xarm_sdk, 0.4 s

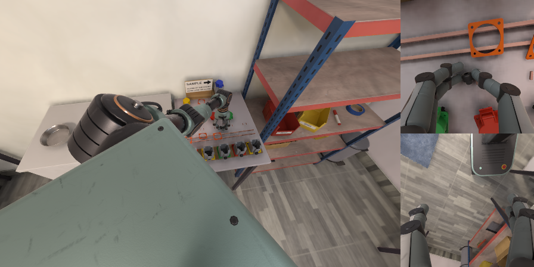R 181 -255 99, 0 0 -100, 0 100 0, 126, tips 0 -75 146, 12 74 147, -12 74 147. L 539 391 20, -6 -16 -99, -76 64 -6, 13, tips 0 16 146, 12 -14 146, -12 -16 147. Base. Head 51 57. Camera 96 55 795, 34 42 -84, 78 -63 0
right.set_servo_cartesian([181.4, -254.9, 99.3, -179.9, 0.3, -180.0])
right.set_gripper_position(850)
right.move_thumb(0.0, -74.9, 145.6)
right.move_index(11.5, 73.6, 146.7)
right.move_middle(-11.5, 73.6, 146.7)
left.set_servo_cartesian([538.6, 391.0, 19.7, -176.5, -9.2, -130.5])
left.set_gripper_position(90)
left.move_thumb(0.0, 15.7, 145.7)
left.move_index(11.5, -13.8, 146.3)
left.move_middle(-11.5, -15.7, 147.2)
base.move(0.0, 0.0, 0.0)
head.move(51.2, 57.3)

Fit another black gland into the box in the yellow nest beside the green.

right.set_servo_cartesian([181.5, -254.7, 99.3, -179.9, 0.3, -180.0])
left.set_servo_cartesian([538.9, 390.8, 26.0, -176.5, -9.2, -130.5])
left.set_gripper_position(0)
left.move_thumb(0.0, 3.2, 140.2)
left.move_index(11.5, -5.8, 142.8)
left.move_middle(-11.5, -3.8, 142.7)
base.move(0.1, 0.2, 0.0)
head.move(51.1, 57.3)
